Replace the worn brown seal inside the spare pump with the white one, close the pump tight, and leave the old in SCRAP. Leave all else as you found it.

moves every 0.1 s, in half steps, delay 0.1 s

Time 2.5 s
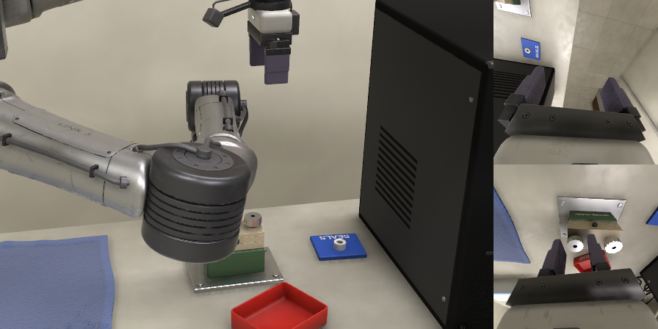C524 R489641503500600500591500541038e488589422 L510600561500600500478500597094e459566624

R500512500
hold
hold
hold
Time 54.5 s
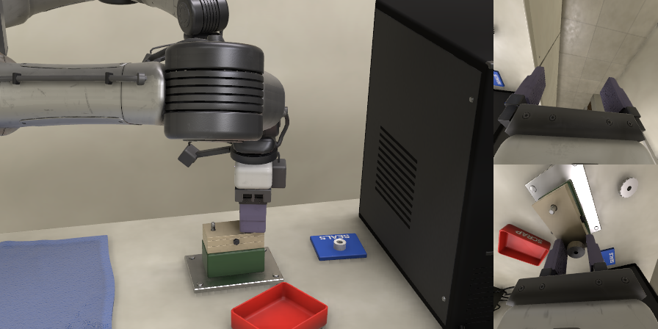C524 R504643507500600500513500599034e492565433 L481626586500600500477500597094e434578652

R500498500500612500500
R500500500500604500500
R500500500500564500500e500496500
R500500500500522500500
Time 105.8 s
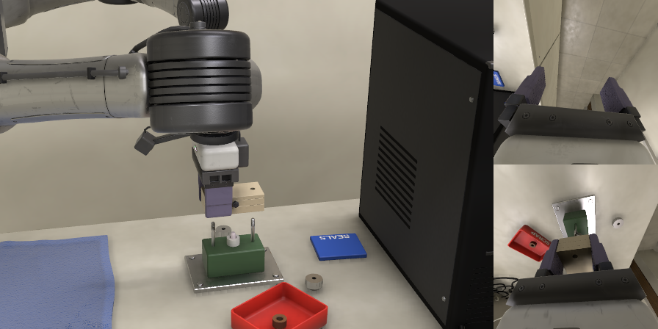C524 R489634504500600500478500598044e489560427 L481626586500600500477500597094e434578653

R500528500
R500528500
R500530500
R500534500
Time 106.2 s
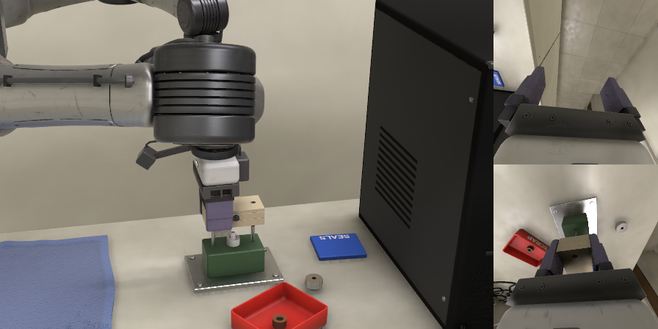C524 R489641504500600500478500598044e490563428 L481626586500600500477500597094e434578653

R500538500
R500538500e506514508
R500530500e504510506
R500520500
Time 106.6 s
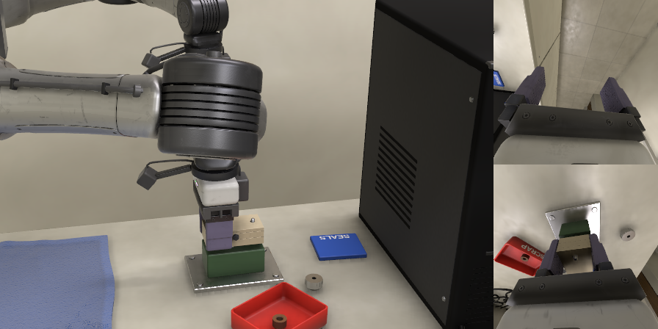C524 R489649504500600500478500598044e491568429 L481626586500600500477500597094e434578653

R500510500
hold
hold
R500502500
R500500500500500500514
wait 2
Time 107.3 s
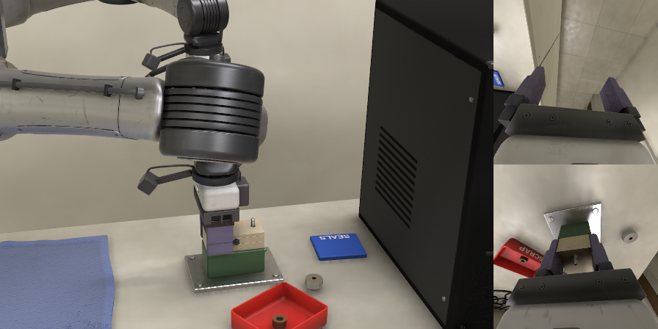C524 R490650504500600500478500598044e492569430 L481626586500600500477500597094e434578653

hold
hold
hold
R500498500
R500486500
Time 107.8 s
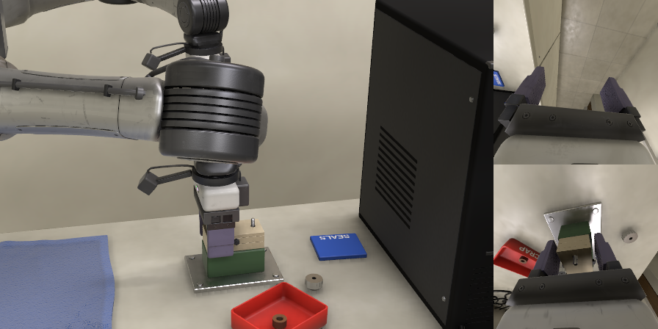C524 R490650504500600500478500598058e492569430 L481626586500600500477500597094e434578653

R500470500
R500452500
R503442499500494500478
R516450495500470500500
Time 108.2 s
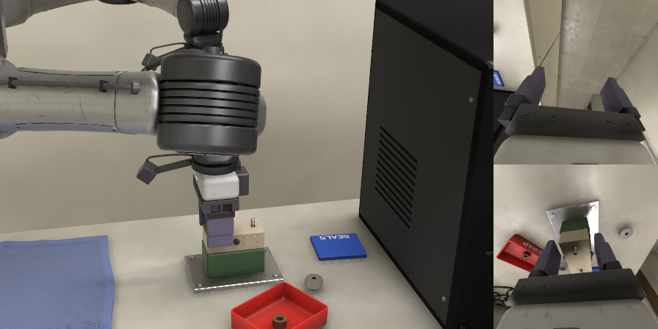C524 R489644504500600500478500598058e491565429 L481626586500600500477500597094e434578653

R532464492500442500500e490474491
R555480486500422500500
R573492482500410500500
R585504477500406500500
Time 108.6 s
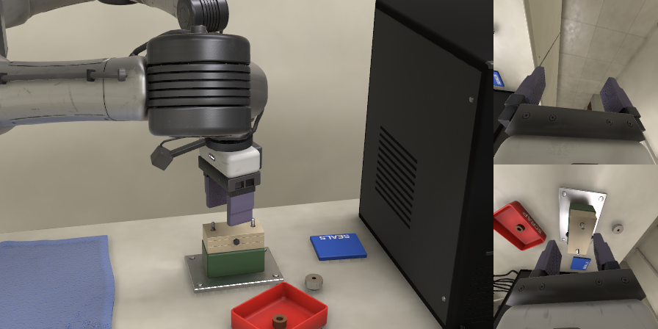C524 R496636502500600500443500582051e489561426 L481626586500600500477500597094e434578653

R590512477500404500500e501514496
R587520478500402500500e505518504
R580532482499398497500e508524509
R566548484499396497500e510534514
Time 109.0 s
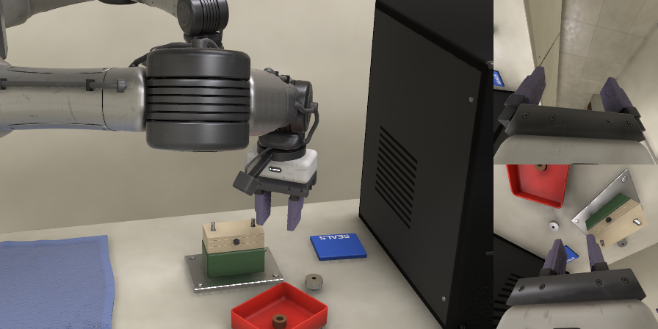C524 R515638497499600500403499525036e489564425 L481626586500600500477500597094e434578653

R548562488501398498500e510540514
R530564491501410498500e508536513
R514552496501436498500
R504534501500462500500
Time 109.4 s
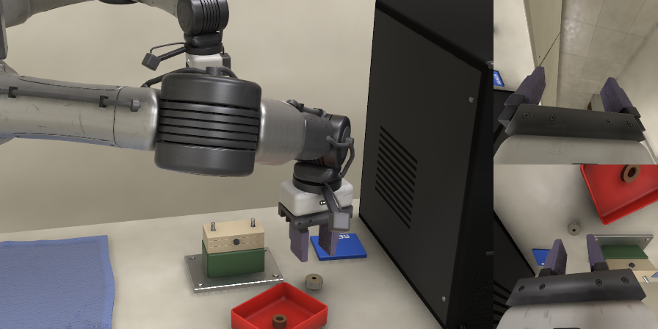C524 R526650494500600500411500454036e491572428 L481626586500600500477500597094e434578653

hold
R500504500
hold
hold
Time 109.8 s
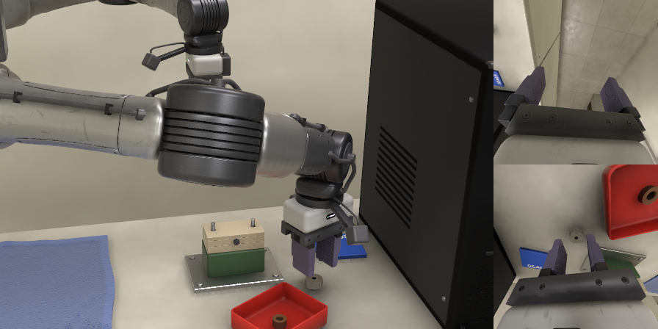C524 R527654494500600500420500440036e491574429 L481626586500600500477500597094e434578653

R500518500
R500536500
R498542499
R498536499
